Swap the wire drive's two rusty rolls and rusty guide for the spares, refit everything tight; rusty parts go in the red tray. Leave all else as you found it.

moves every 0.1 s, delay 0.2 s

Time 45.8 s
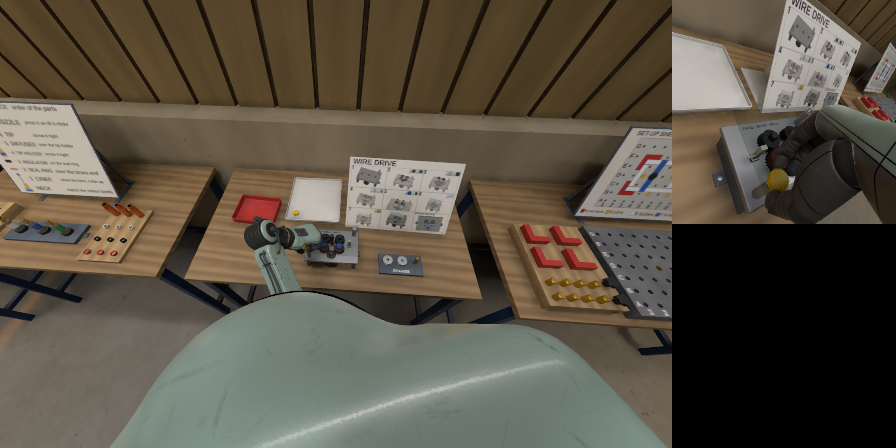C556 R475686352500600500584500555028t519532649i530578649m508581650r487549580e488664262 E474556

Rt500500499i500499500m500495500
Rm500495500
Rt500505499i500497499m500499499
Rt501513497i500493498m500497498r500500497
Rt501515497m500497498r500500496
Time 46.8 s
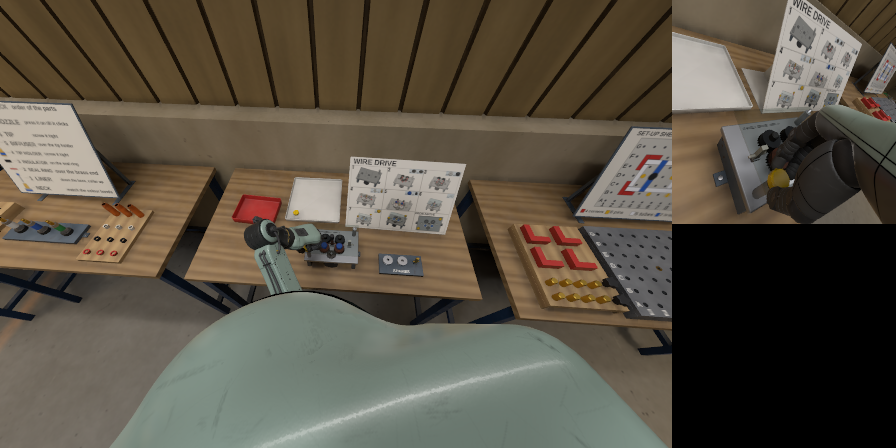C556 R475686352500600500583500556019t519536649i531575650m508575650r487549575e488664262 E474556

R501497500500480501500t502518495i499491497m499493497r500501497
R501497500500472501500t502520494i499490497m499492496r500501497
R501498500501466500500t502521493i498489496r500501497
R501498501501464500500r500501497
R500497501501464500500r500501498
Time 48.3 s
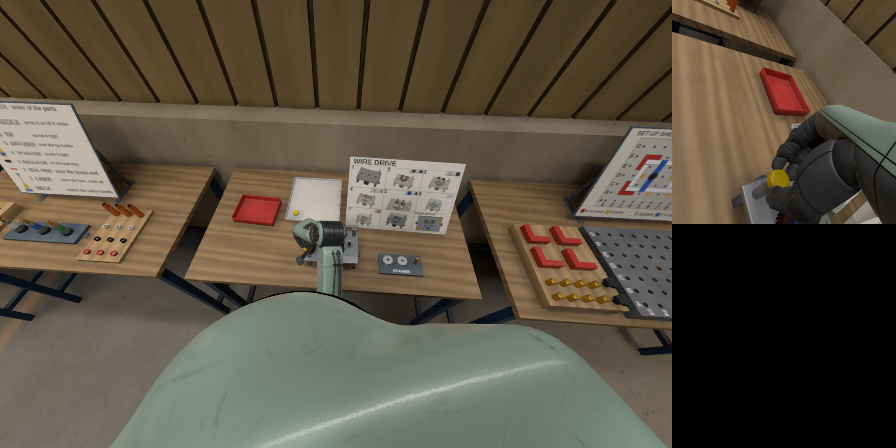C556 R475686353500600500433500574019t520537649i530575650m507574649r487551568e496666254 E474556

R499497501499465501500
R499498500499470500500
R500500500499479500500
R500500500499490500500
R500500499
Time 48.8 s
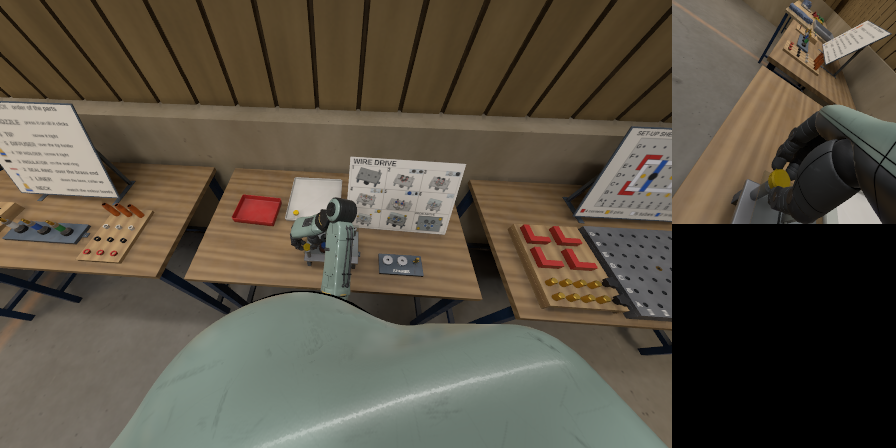C556 R475685353500600501402500520018t518537649i531575650m507575649r487552568e498663272 E474556

R500500499499500500500t503516496i499492498m500494498
Rt503514496
R500498500500501500500
R500492500500504500500
R500485500500508500500
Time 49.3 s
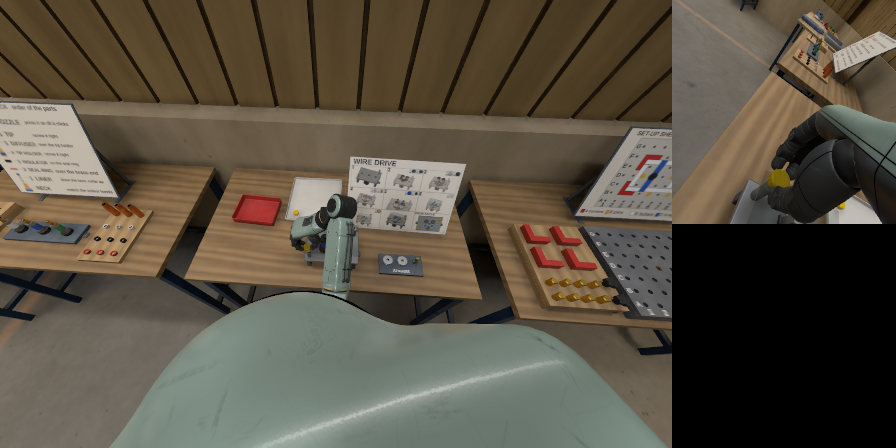C556 R475685353500600500401500515019t518537649i531575650m507575649r487552568e498662275 E474556

R499477501500512500500
R498474509500513500500t502515496
R497476526500511500500t503517495i498490497m500493497
R495483541499510500500t503518495m500492497
R494496549499515500500t503519494i498489497
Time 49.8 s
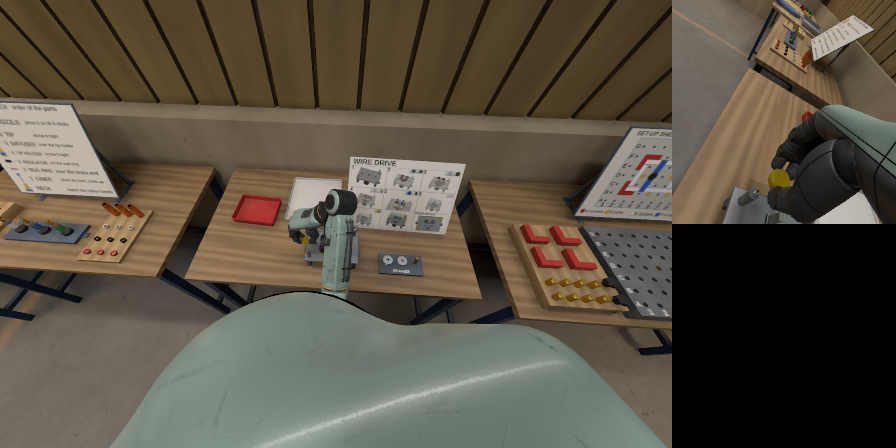C556 R474674356500600500406500533019t519537649i531575650m507575649r487552568e498662277 E474556

R494507550500520500500t503520494m500491497
R494514548501522500500
R494519547502522500500i498488496
R494523546502522500500
R494527545502522499500
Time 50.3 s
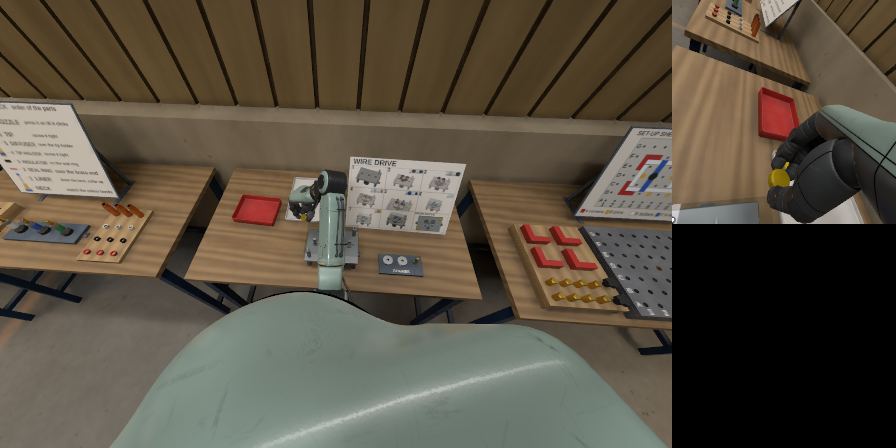C556 R471675382500600498422501562018t519537649i531575650m507575650r487552568e497656291 E474556

R495531543502523499500
R495533540502523500500
R496536535502522500500
R496540531502522499500
R497545525502522499500
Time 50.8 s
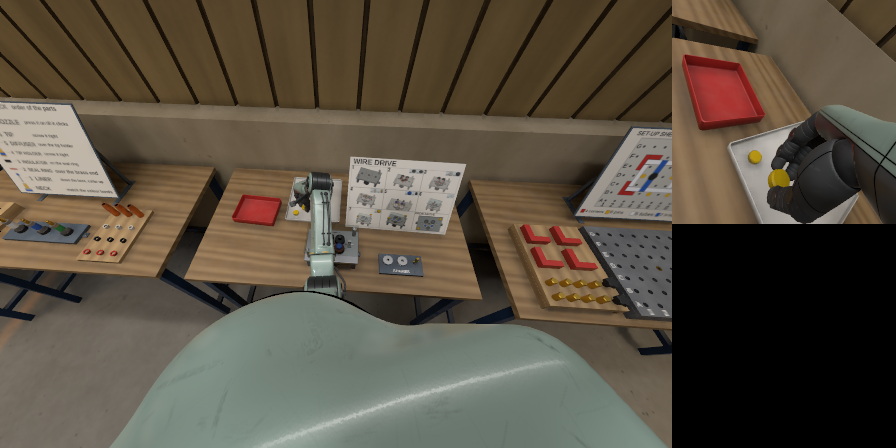C556 R468693408499600498458502591018t519537649i531575650m507574650r487552568e492651300 E474556

R498543517502519499500
R499535507502513499500
R500526502502507500500
R500519499502503500500
R500513499
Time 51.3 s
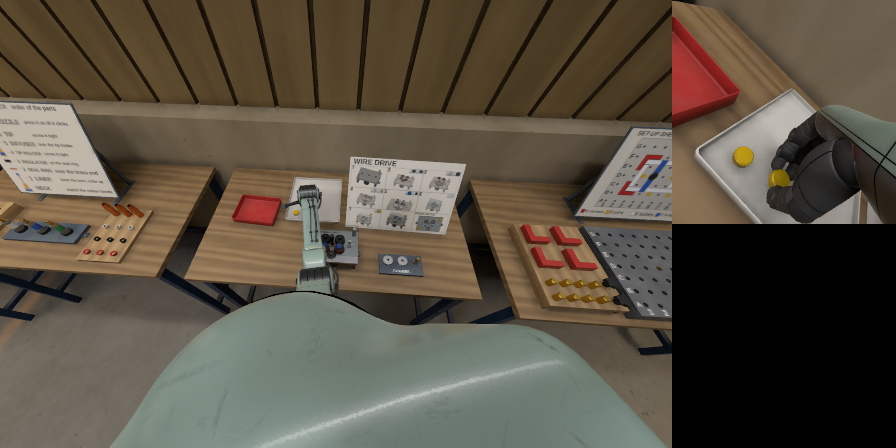C556 R468712416500600498486501599018t520537649i531574650m507575650r487552568e488649303 E474556

hold
hold
hold
R500500499500501500500t501512497i499494498m500495498
Rt500502500i500499500m500499500
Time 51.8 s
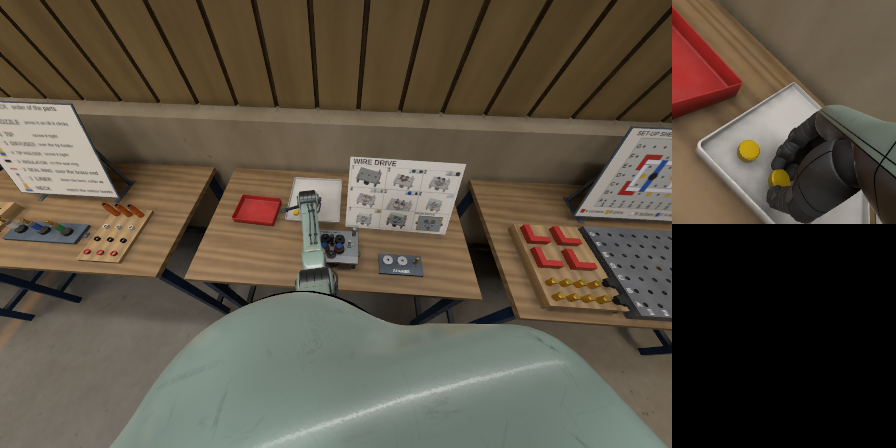C556 R468717416500600500487500599018t520537649i531574650m507574650r487552568e488649302 E474556

R500500500500501500500t500500499i500501500m500501500
R500500500500502500500t500500499
Rt500500499m500501500
R500500500500501500500i500501500
R500499500500501500500t500497501i500504500m500504500
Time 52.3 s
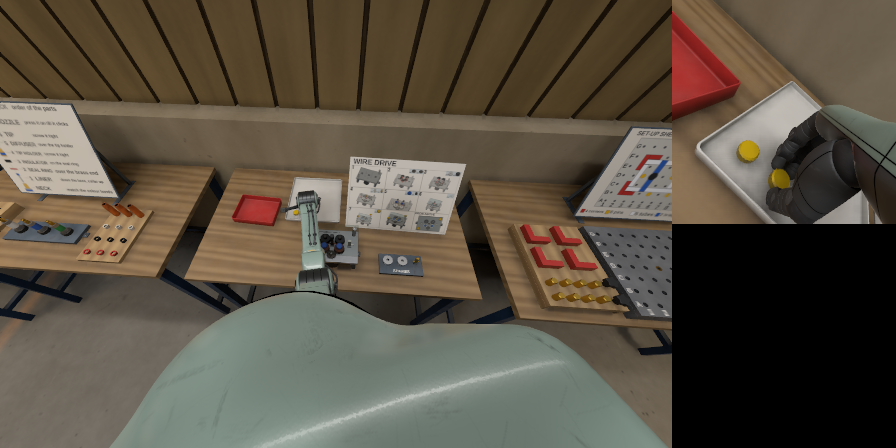C556 R467717416500600500490500599022t520535648i531576650m507576650r487552568e488650302 E474556

Rt500495501i499506500m500506500r500498505
R500500500i499504500m501505500r500499506
Rt500498500m501502500r500499506
R500499500t500505500i500497500m501497500r500498508
R500492500t500504500i500499500m500499500
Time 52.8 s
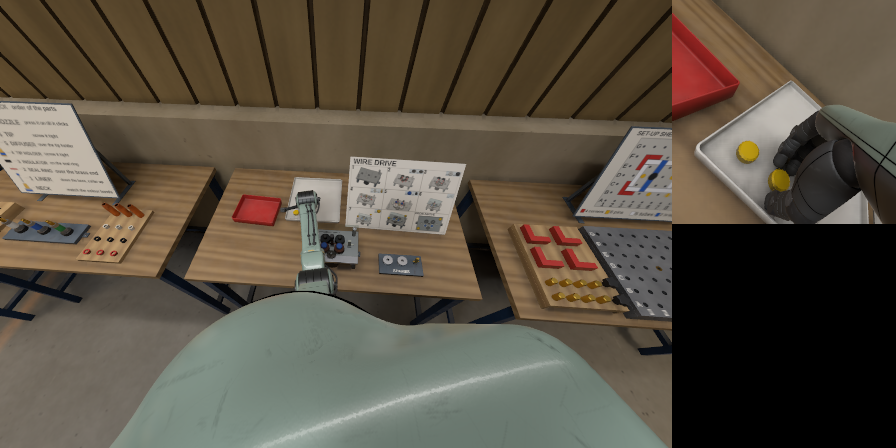C556 R467717416500600500491500600032t520531649i530582650m508582650r487551573e488650302 E474556

R501484499t500508498i500497499m500497499r500499503
R503473496500501500500t500502500i500498500m500498500r500500501
R506465490500502500500t500503499m500498499
R510461482499503500500t500509498i500496499m500496499r500500498
R514460476499503500500t500499500i500499500m500498500r500500501
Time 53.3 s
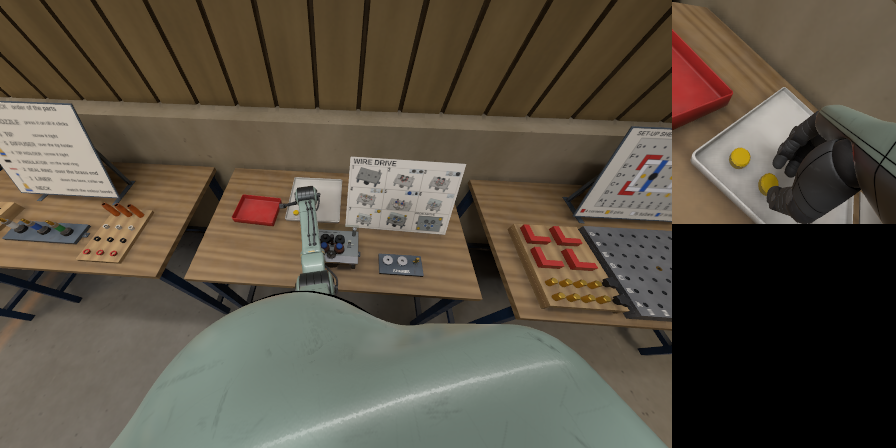C556 R468708415500600500492500600022t520537649i530578650m508579650r487549579e488651300 E474556

R517462471499503500500r500500501
R519464467499503499500
R521466465499503499500
R522468464499503500500
R522471463498503500500t500499500
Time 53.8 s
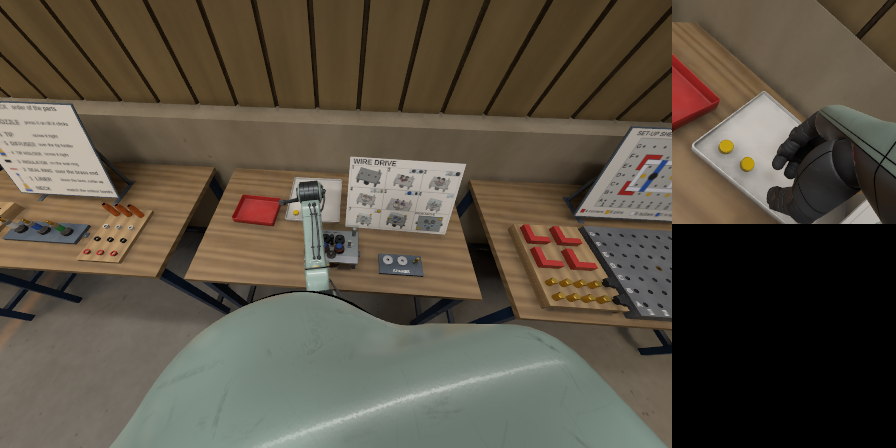C556 R477686400500600501497499600021t520537648i531577650m508576650r487549580e491657289 E474556

R523472461498503500500
R524475460499503500500
R525480458499503499500
R525491458498503499500
R523502461498503500500
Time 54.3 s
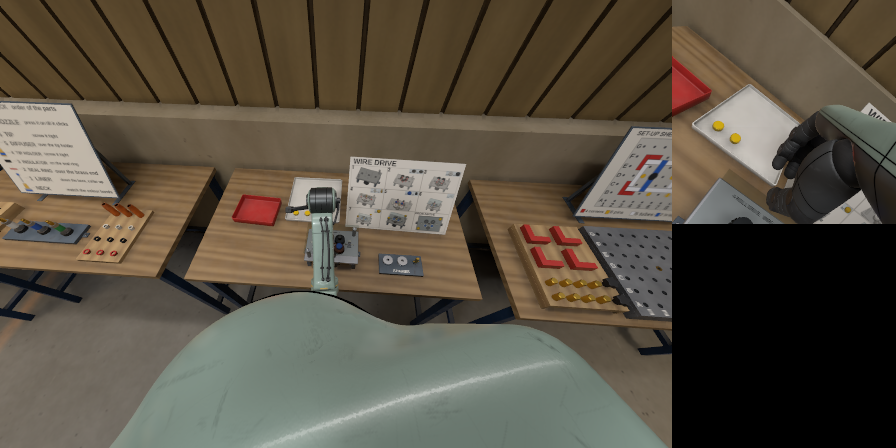C556 R489671378499600501503499600022t520536648i531577650m508576650r487549580e495661277 E474556

R516512474
R508517488499501500500
R502513496499501499500
hold
hold
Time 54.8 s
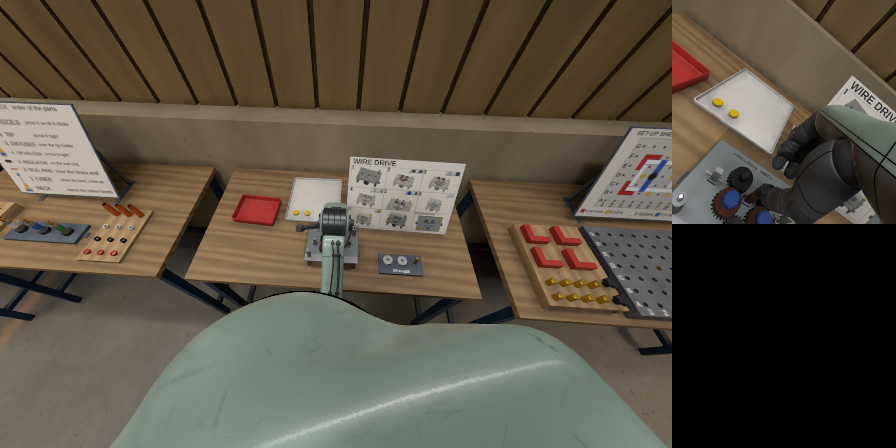C556 R498675364499600500507500600022t520535648i531577650m508576650r487549580e496665263 E474556

hold
R500507500
R500515501
R500520500
R500521500
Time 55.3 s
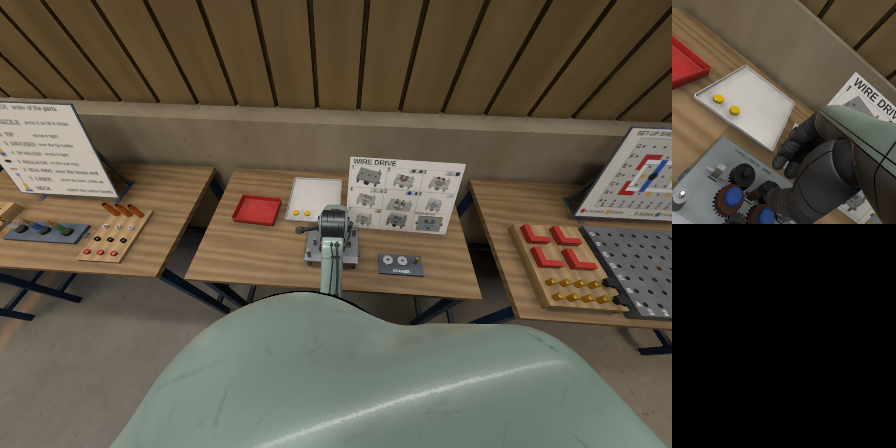C556 R498677364500600500507500600022t520535648i531577650m508576650r487549580e496665261 E474556

R500517499
R500512500
R500507500
hold
hold
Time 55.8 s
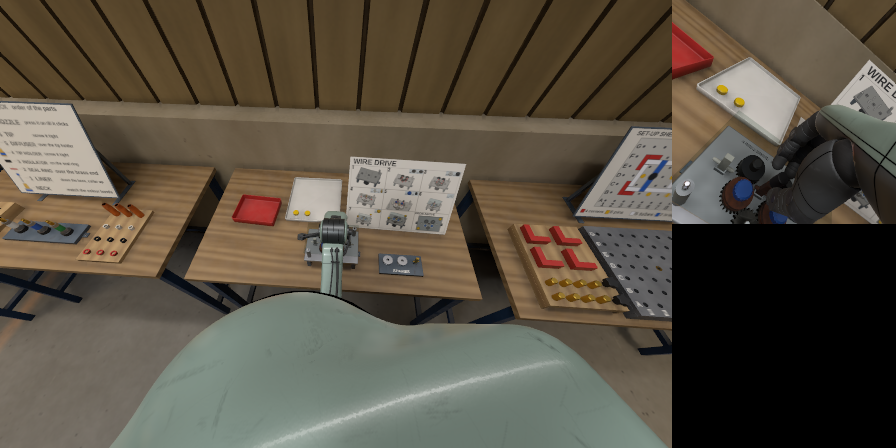C556 R498686364500600500507500600022t520535648i531577650m508576650r487549580e496665256 E474556

hold
Rt500503500i500496500m500497500
Rt500504500i500495500m500495500
Rt500504500i500495500
Rt500504500i500495500m500495500
Rt500504500i500495500m500495500
Rt500504500i500494500m500498500
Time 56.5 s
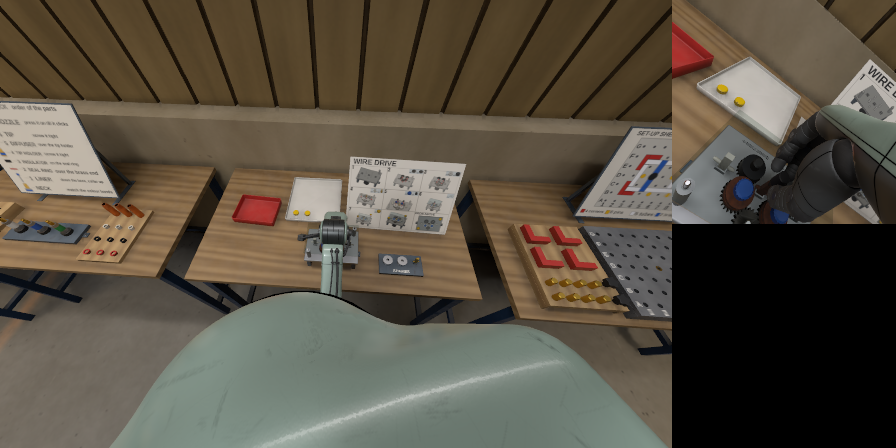C556 R498686364500600500507500600014t520539648i531573650m508572650r487549580e496666256 E474556

Rt500499500i500494500m500501500
Rt500503499i500498499m500497499
Rt501510497i499497498m499494498r500500497
Rt501513496i499496497m499493497r500500496
hold
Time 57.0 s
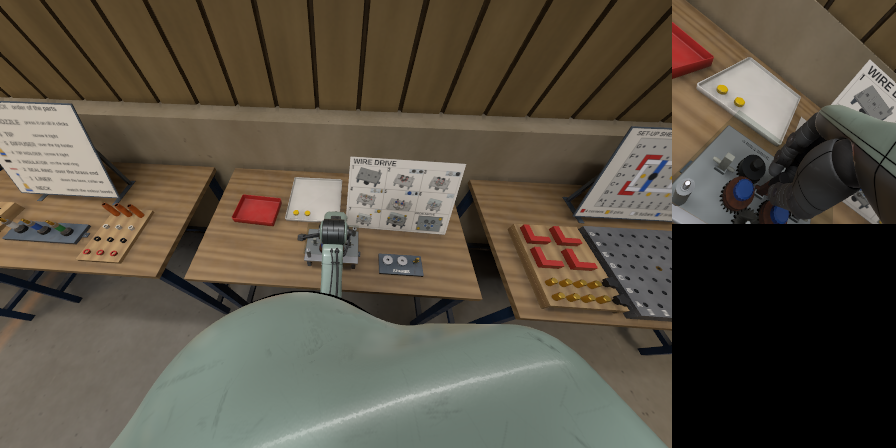C556 R498686364500600500507500600009t520541649i531567651m508570650r487549580e496665256 E474556

Rr500500497
Ri499495499m500494498r500500497
Rr500500497
Rt501511497r500500497
R500496500t501512497i498494498m500493497r500501497
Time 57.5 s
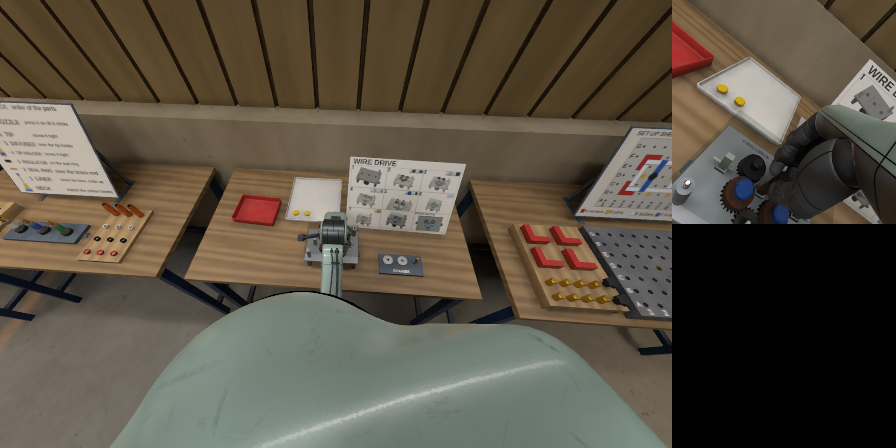C556 R498686364500600500507500600005t520543648i531567649m508568650r487549575e496665256 E474556

R500490500r500501497
R500485500t501512496r500501497
R500484500t501513496r500501497
R500480499t501514495i499493497m499492496
R500474498t501515495r500502499
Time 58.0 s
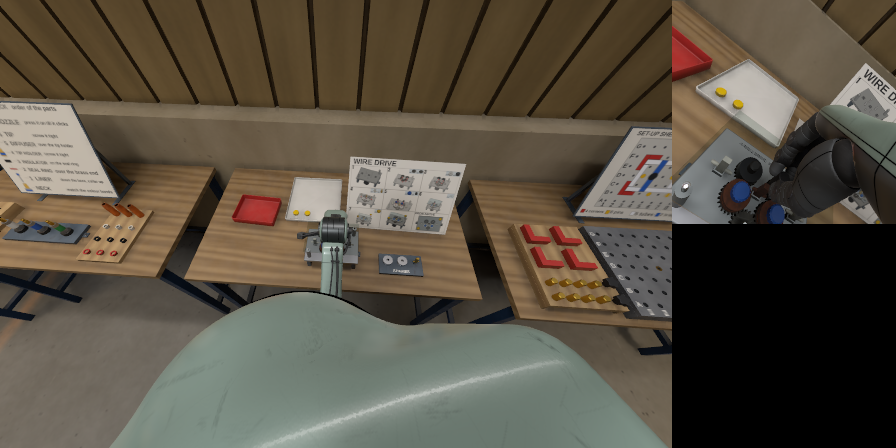C556 R498683364500600500507500600005t520543648i531567650m508569650r487550570e496665257 E474556

R498473488i498493497
R494476471m500492496
R489481457
R486487449
R480494457499496501500
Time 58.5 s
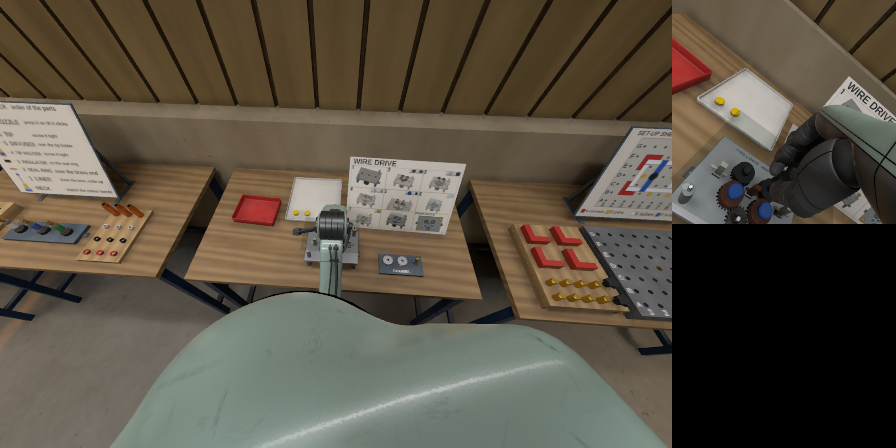C556 R496670358500600501508499600005t520544648i531567650m508568650r487552568e496665258 E474556

R473501474499490501500
R473506501
R480510530499504500500
R486511549499509500500
R490511554
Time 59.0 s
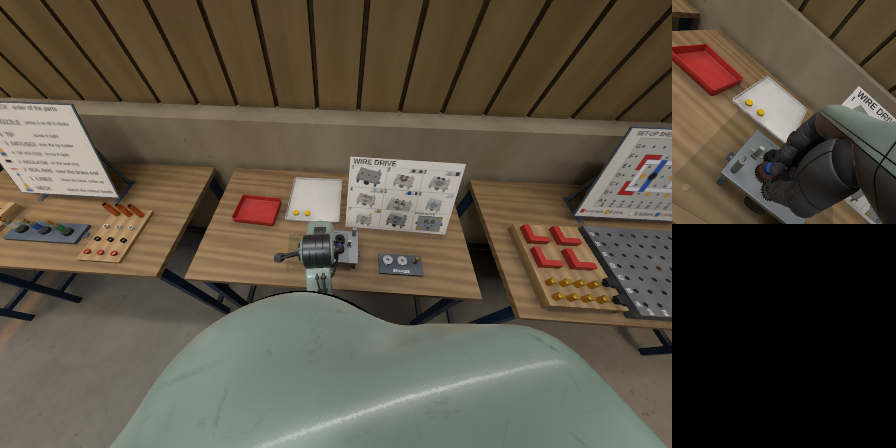C556 R485668342500600501499499600005t520544648i530567650m508568650r487552568e496666246 E474556

R493510554
R496509553501501500500
R496509553
R497510554
R497511555
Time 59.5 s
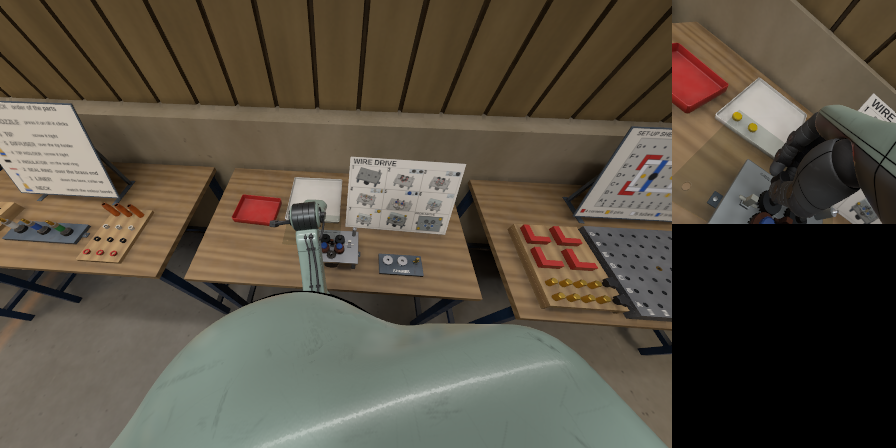C556 R480674370500600499508501600005t520544648i530567650m508568650r487552568e492663269 E474556

R498511554
R498510553
R498510553
R499511552
R500512550
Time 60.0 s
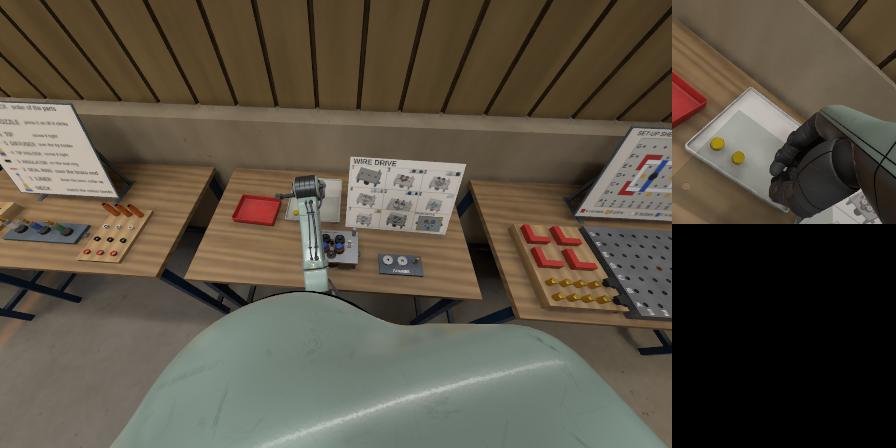C556 R478680399501600498508502600005t520544648i530567650m508568650r487552568e490656291 E474556

R500512547
R500512542
R500511537
R500512533
R500512529
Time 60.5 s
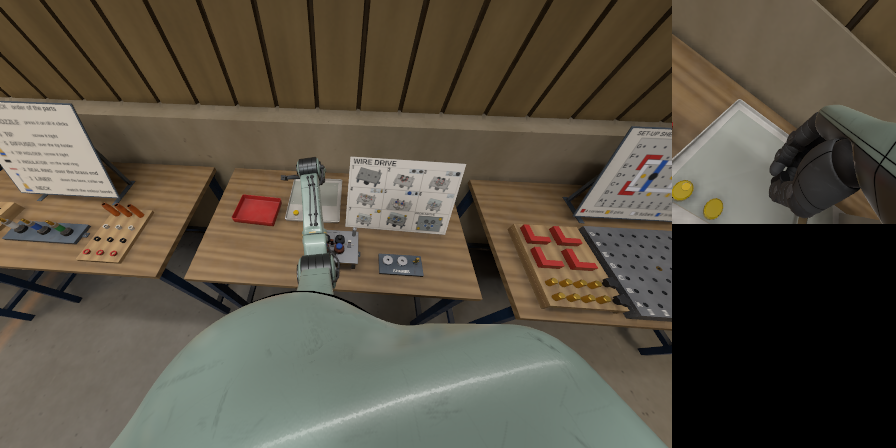C556 R478687426500600498508502600005t520544648i530567650m508568650r487552568e489642312 E474556

R501513526
R501514521
R501514514
R500511508
R500505503
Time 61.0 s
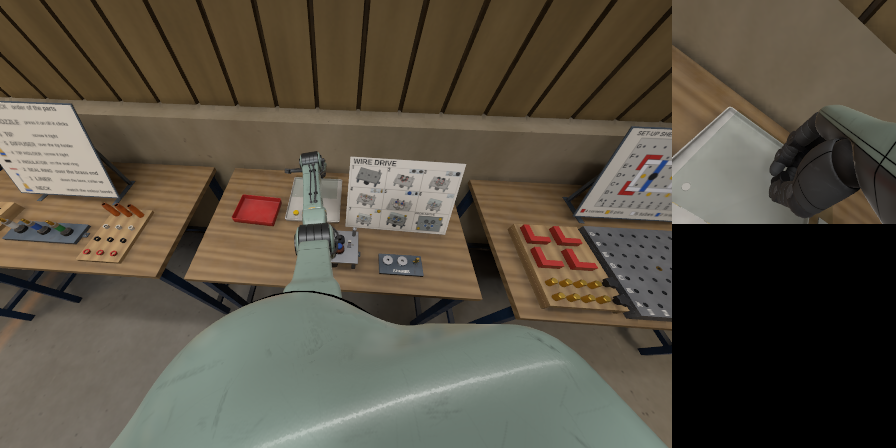C556 R478695442500600499508501600005t520544648i530567650m508568650r487552568e488626328 E474556

hold
hold
R501500500
R501505500e501505500
R500513500e501514500
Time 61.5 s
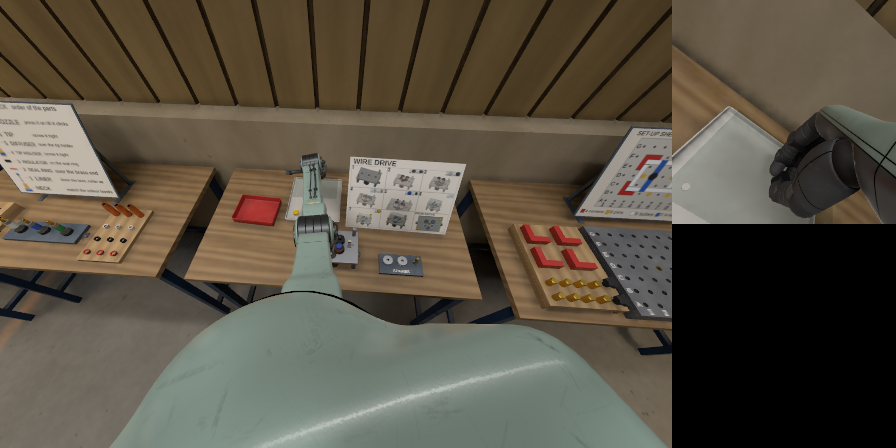C556 R478697444500600500508500600005t520544648i530567650m508568650r487552568e488625329 E474556

R500520500e501520500
R500523500e501521501
R500523500e501519501
R500521500e501519501
R500515500e501522499
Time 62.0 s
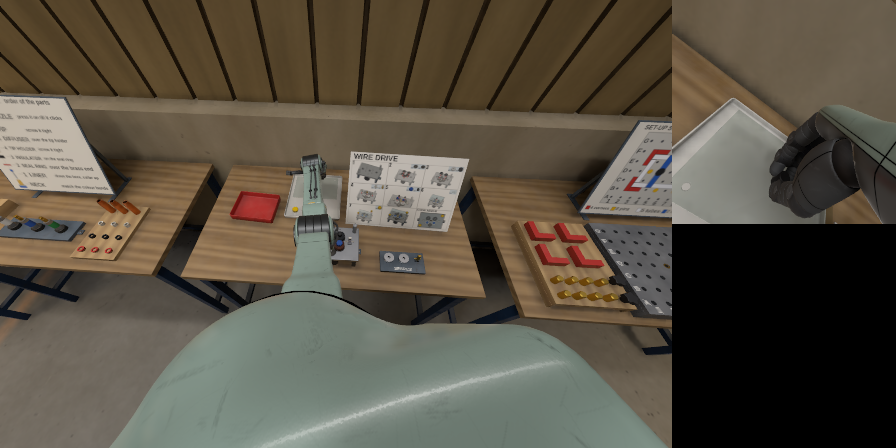C556 R478698443500600500508500600005t520544648i530567650m508568650r487552568e488624329 E474556

Re501515498
hold
hold
R500500499t500514495
hold
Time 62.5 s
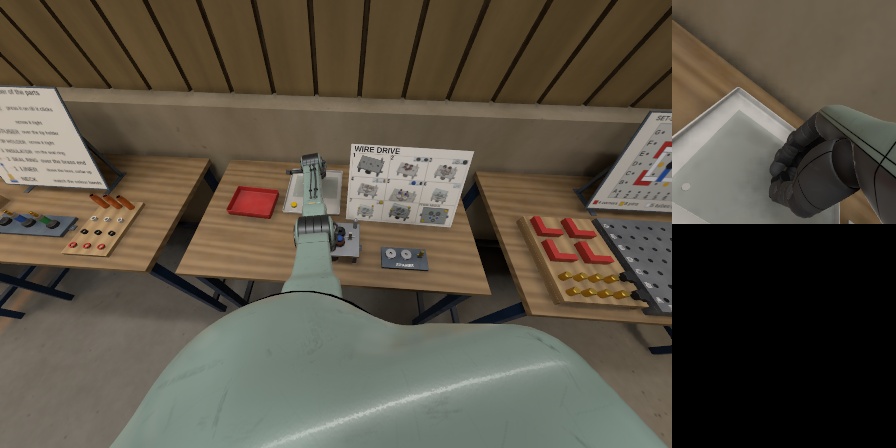C556 R478697444500600500508500600005t520544648i530567650m508568650r487552568e488625328 E474556

hold
R500503500
R500507499
R500508499
R500508500
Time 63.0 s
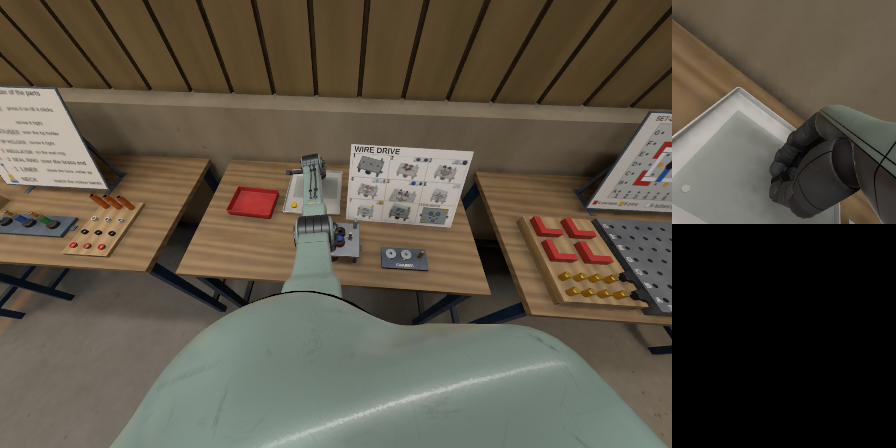C556 R478698444500600500508500600005t519544648i530567650m508568650r487552568e488625329 E474556

R500504500500500501500
hold
hold
hold
R500501500t500508498i499497499m500496498
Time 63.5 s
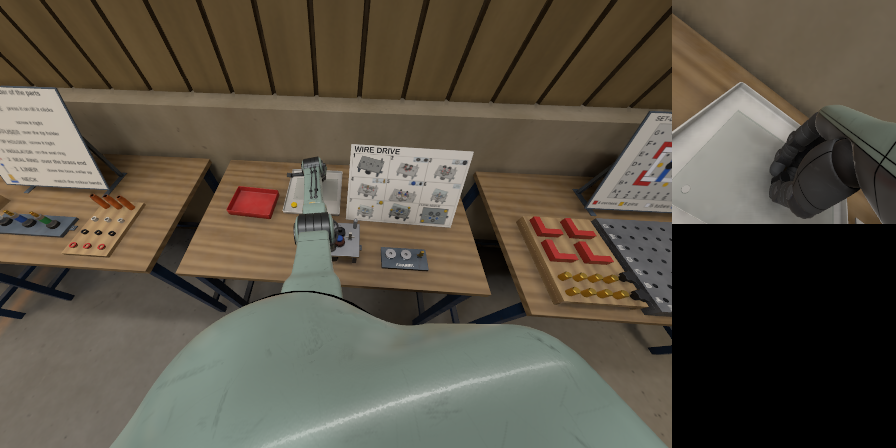C556 R478701443500600500508500600005t519543648i530567649m508568650r487552568e488624330 E474556

Rt500501500i500500501m500499500
Rt500499500i500501500m500501500
Rm500501500
Rt500499499i500501499
Rt500499500i500502500m500502500
Rt500495500i500506500m500506500r500500501
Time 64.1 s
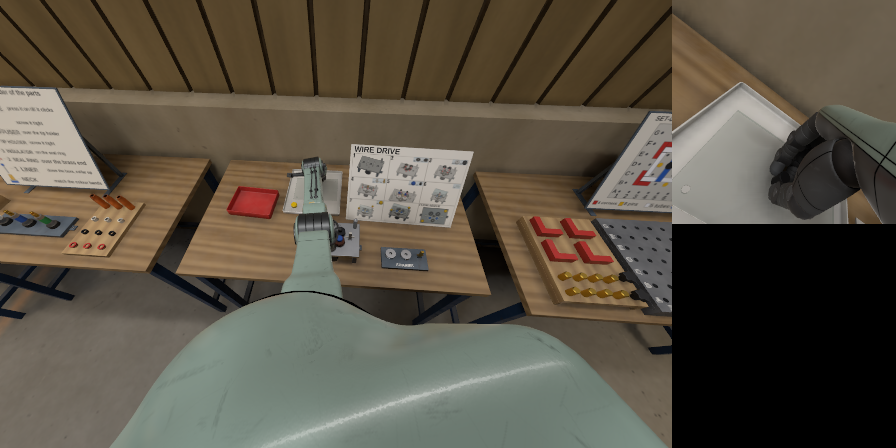C556 R478701444499600500508500600008t519541648i531568650m508570650r487552568e488623330 E474556

Rt500494500i500509500m500508500r500498505
Rt500496500r500499506
Ri500503500m500502500r500499506
Rr500499506
Rr500498505
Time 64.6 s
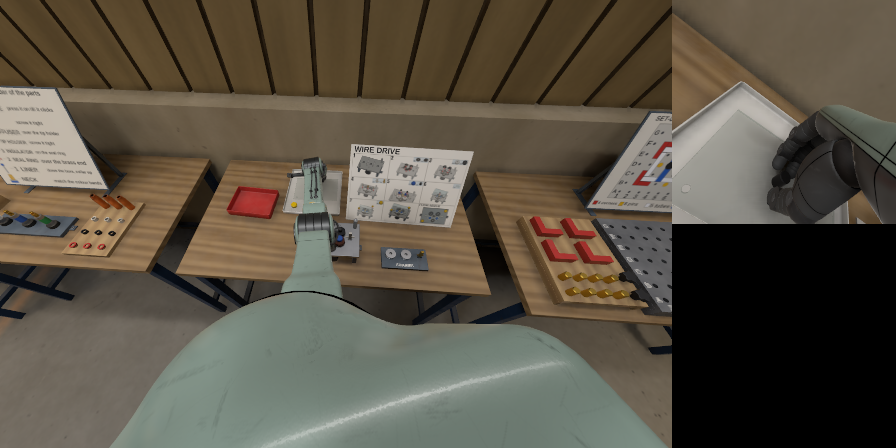C556 R478701443499600500508500600022t519536648i531577649m508578650r487551573e488623330 E474556

Rr500498504
hold
hold
R500497500
R500491500e500492500
R500483500e500483500
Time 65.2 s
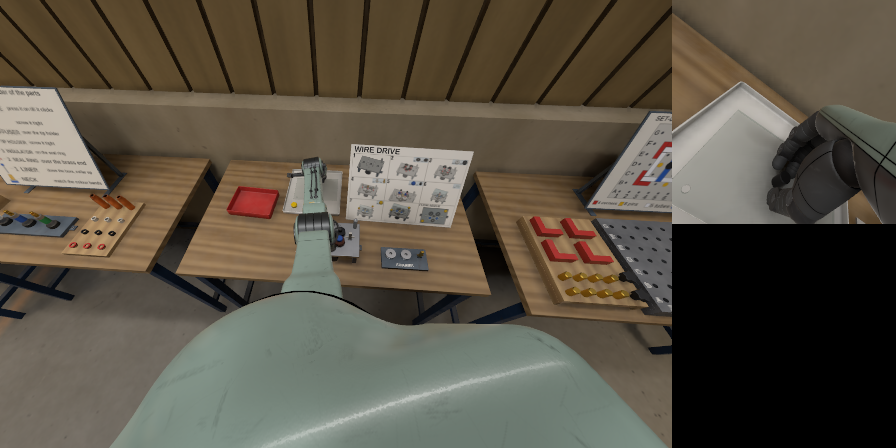C556 R478701443499600500508500600022t519536648i531577649m508577650r487548579e488624330 E474556

R500477500e500480499
R500475499e500482498
R500478499e500481499
R499482500e500479501
R499489500e499478503
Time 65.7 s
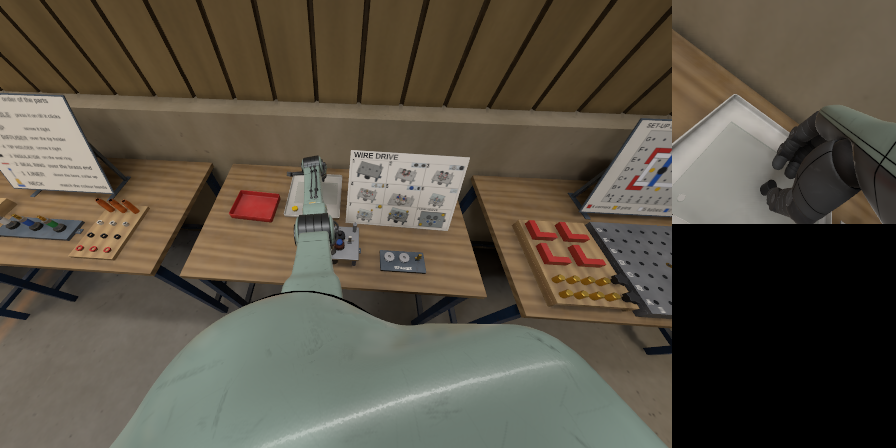C556 R478699444499600500508500600022t519536648i531577649m508577650r487548580e488623329 E474556

hold
hold
hold
hold
hold
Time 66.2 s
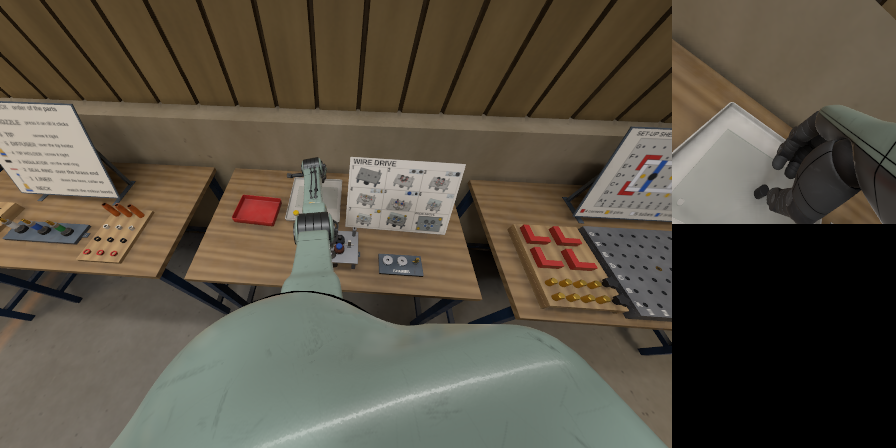C556 R478701443499600500508500600022t519536648i531577649m508577650r487548580e488623330 E474556

Rt500499501i500502501m500499500
Rt500490502i499513503m499491493
Rt500473503i497529503m499479475
Rt500461500i493537500m499479457
Rt500463497i494533496m501488456
Ri493519495m501497469
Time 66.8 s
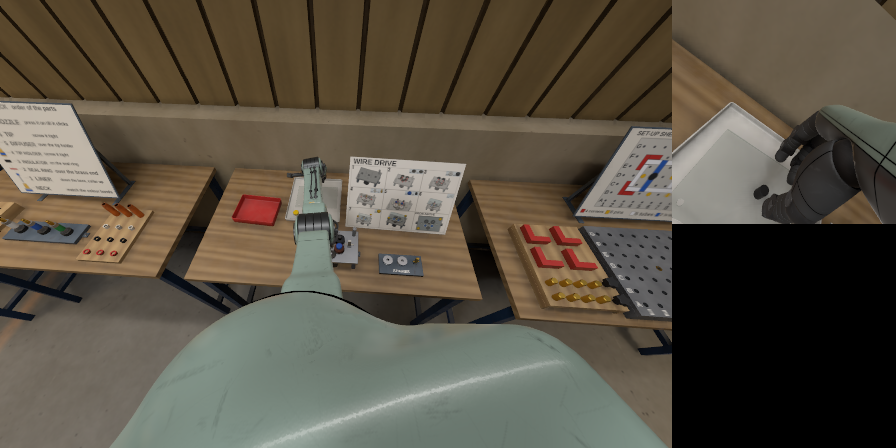C556 R478701443499600500508500600043t519517651i529599653m506560631r487548580e488623330 E474556

Ri495507497
Rm501499494
hold
R501499500t500505501i499500500
R502493496t501508501i500497500m500500499
R502485491t501510501i500494500
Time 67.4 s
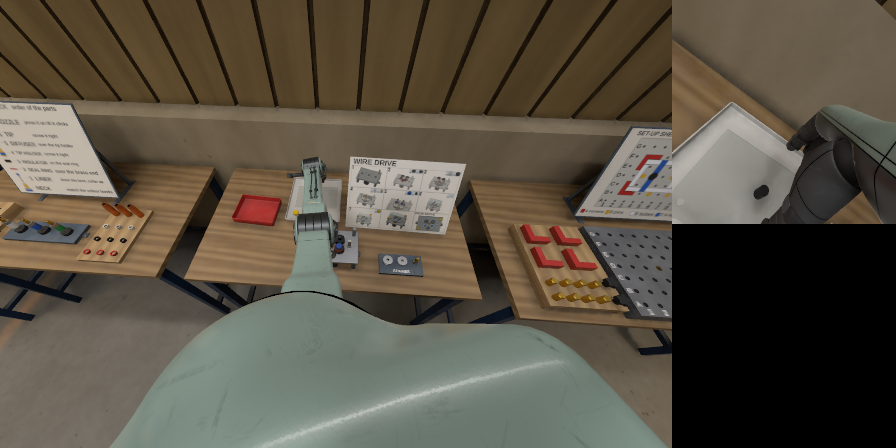C556 R478701443499600500508500600079t519487648i520620650m508552590r487548580e488623330 E474556

R504483484t500510500i500491500
R505485479t500511500i500491500
R506487477t500511500i500490500
R507487476t500511500i500490500
R508487470t500511500i500490500
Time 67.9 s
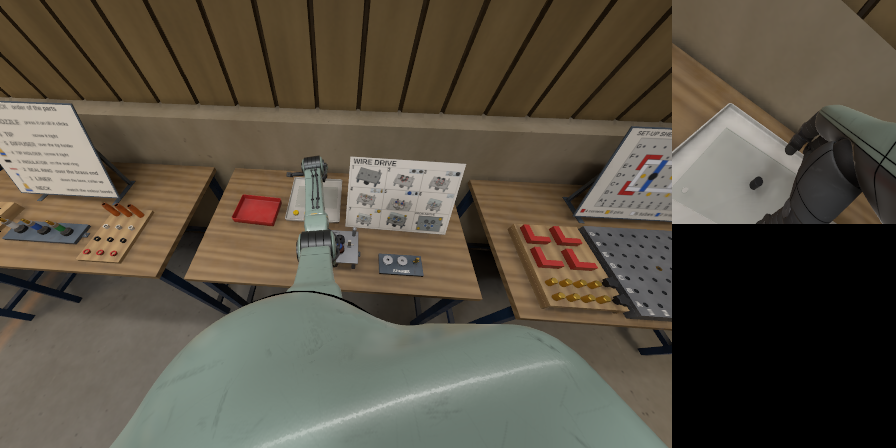C556 R479694437499600500508500600059t520502649i520610650m508552590r487548580e489634321 E474556

R509487465t500510500i500490500
R510486461t500509500i500489500
R511486457t500509500i500489500
R513488453t499509500i500489500
R514489451t500510500i501489500
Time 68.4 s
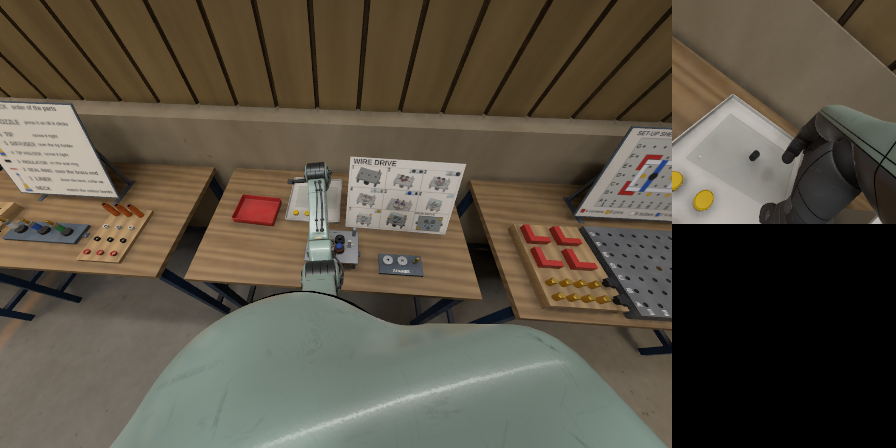C556 R484686420499600501508499600035t520519649i520593650m508552590r487548580e492648305 E474556

R513489451t500510500i501493500
R513491451t500510500i500493500
R513493450t500501499i500495499
R513495449t500506498i501489498m500500498r500500498
R513498450t500502500i500499500m499500500r500500501
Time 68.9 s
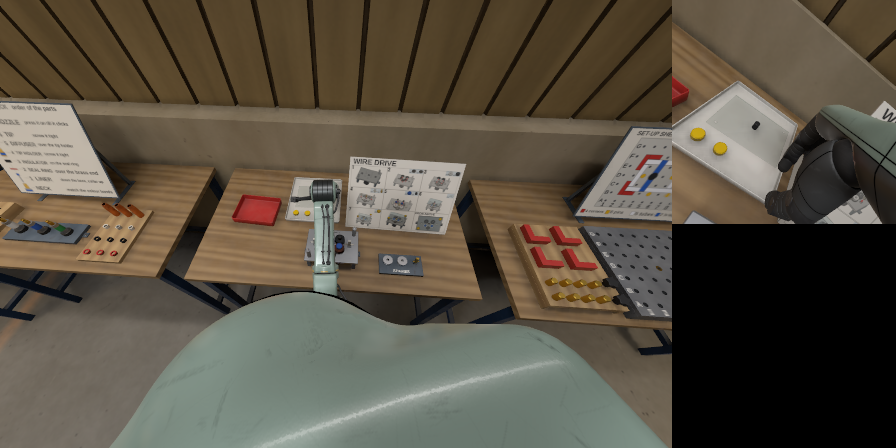C556 R491680394499600501508499600013t520533649i521579651m508552589r487548580e495659284 E474556

R513502453t500502500i500498500r500501500
R511507461t501507498i501494498m500500498r500501498
R507511475t500500501i500502500m500500501r500500501
R503511488r500499501
R501506496t499497501m500500502
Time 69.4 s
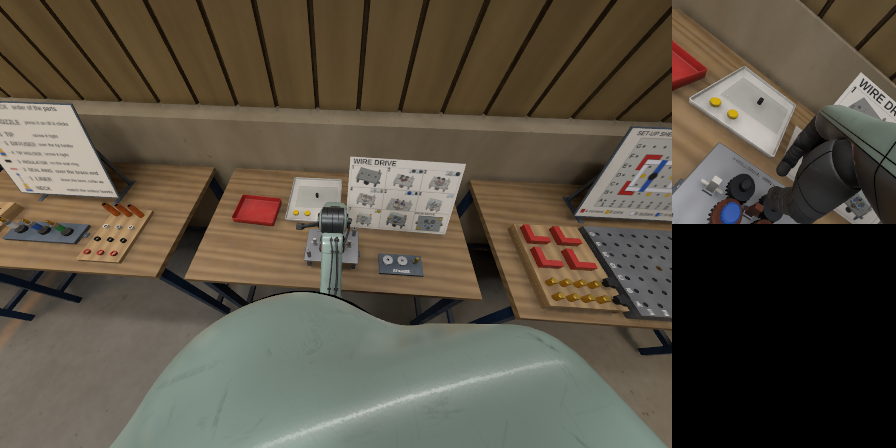C556 R498680368499600501508499600004t520538648i521571649m507552589r487549579e496665262 E474556

hold
hold
hold
R500508500
R500516500
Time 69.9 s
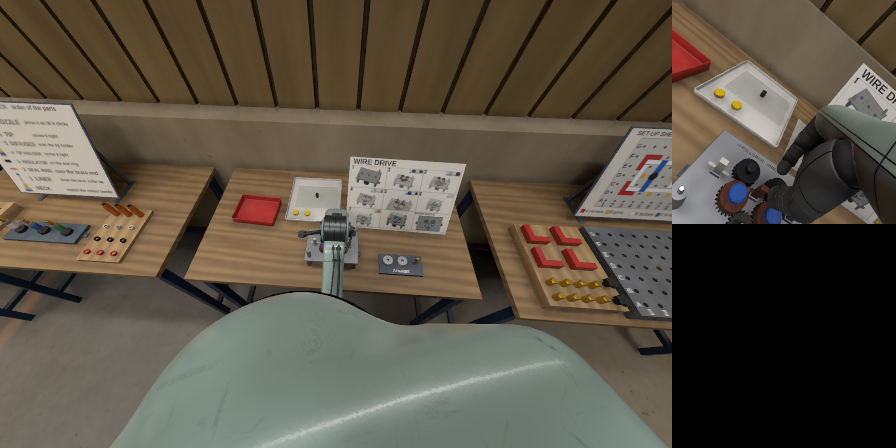C556 R498683365499600500508500600007t519537648i521575650m508552590r487548580e496665258 E474556

R500520500
R500520500500500499500
R499517499
R499512500
R500506500
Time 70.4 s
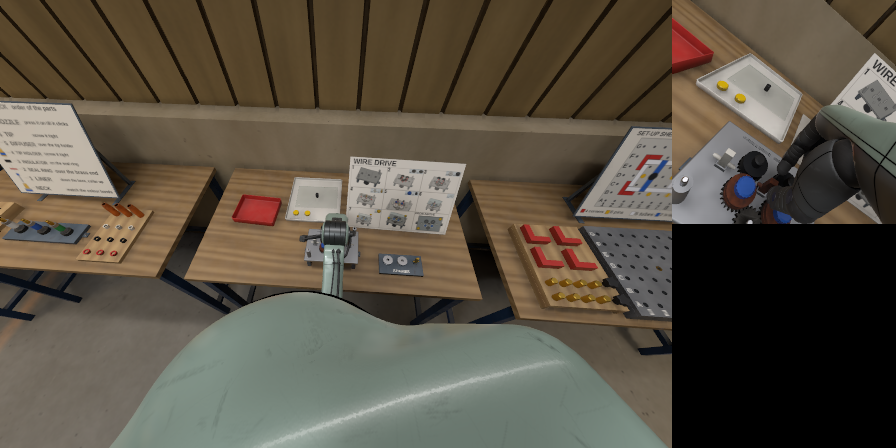C556 R498691365500600499508501600007t519537648i521575650m508552590r487548580e496666255 E474556

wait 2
R500500500
Rt500501500
Rt500504500i500497500
hold
Rt500504500i500496500
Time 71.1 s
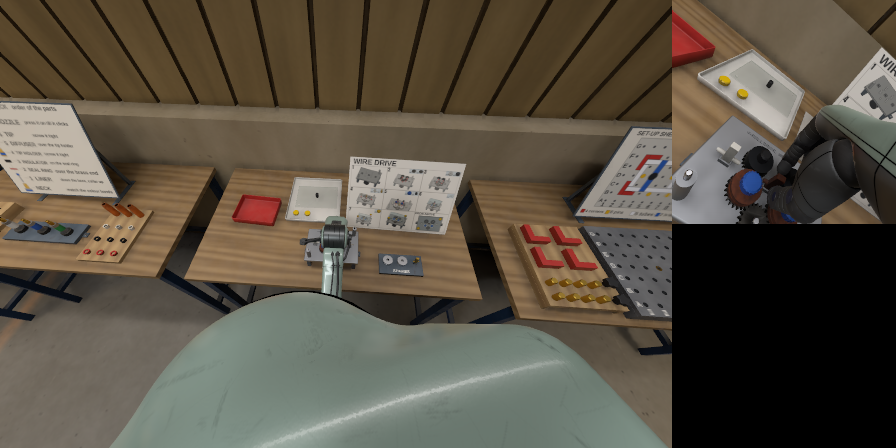C556 R498694365500600500508500600007t519537648i521575650m508552590r487548580e496666254 E474556

Rt500504500i500496500
hold
Rt500504500i500496500
Rt500504500i501496500
Rt500501500i500499500
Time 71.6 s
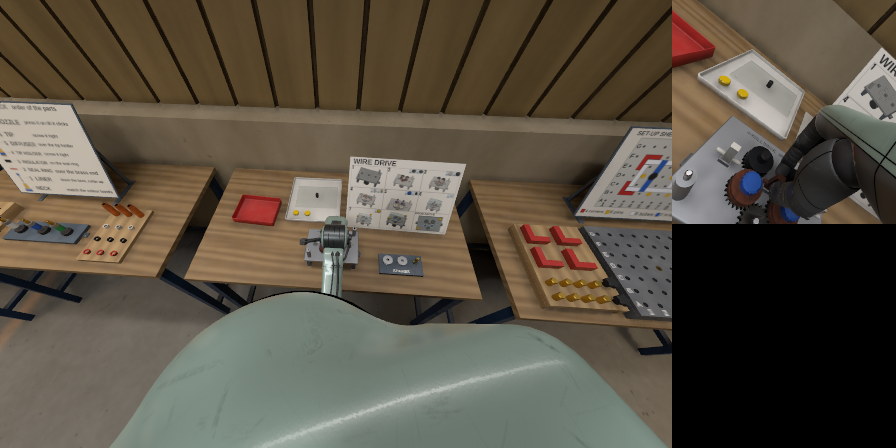C556 R498694365500600500508500600000t520543648i521569650m508552590r487548580e496666254 E474556

Rt501505498i501495498m500500498r500500498
Rt501509496i501491496m500499496r500500496
Rt501510496i502490496
Rt501510497i502490497m500500496r500500496
Rm500500496r500500497
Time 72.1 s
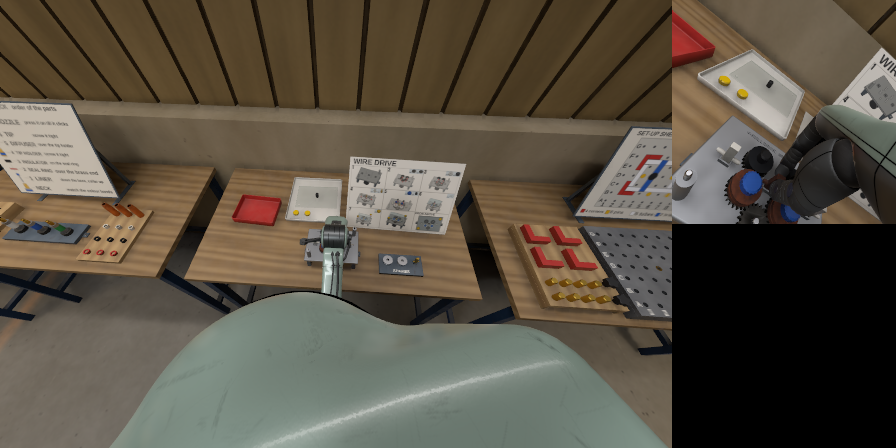C556 R498694365500600500508500600000t520545648i522568650m508552588r487548578e496666254 E474556

Rm500500496r500500497
Rm500500496r500501497
hold
R500499500m500500496r500501497
R500493500
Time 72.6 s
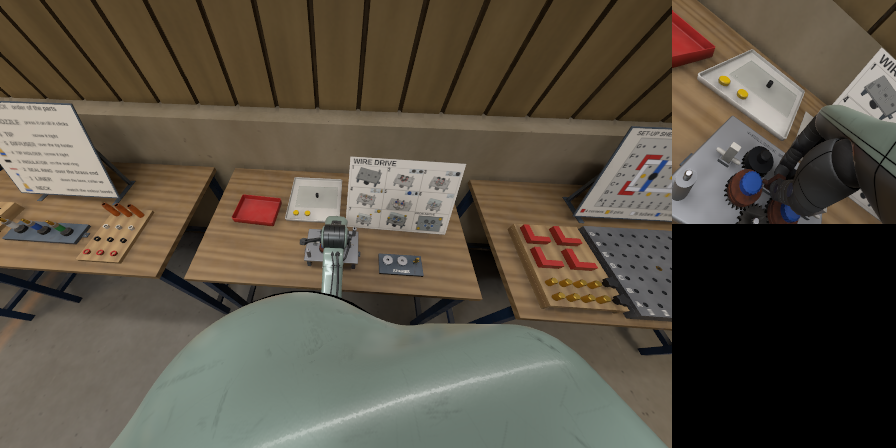C556 R498694365500600500508500600000t520545648i522567650m508552582r487548572e496666254 E474556

R500486500m500501497r500501497
R500476500
R497468501
R483469509500498500500t502510497m500501499r500502499
R467476516500497500500
